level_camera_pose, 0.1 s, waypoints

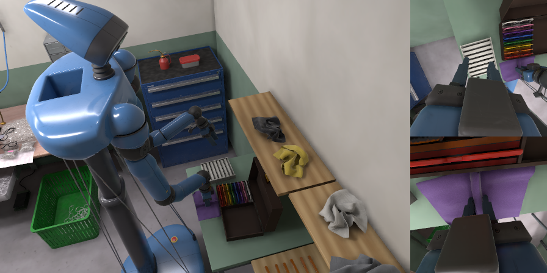R -126 1449 1080, 1 100 0, 22 0 -98, 20. L -59 1212 1343, 41 91 -9, -20 0 -98, 44. Base. Camera 1463, -6 66 75, 100 9 0
R469862520501600500522500402020 L485803586541591491480500402044 B500500500

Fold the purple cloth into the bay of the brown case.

R468863520501600499522499402013
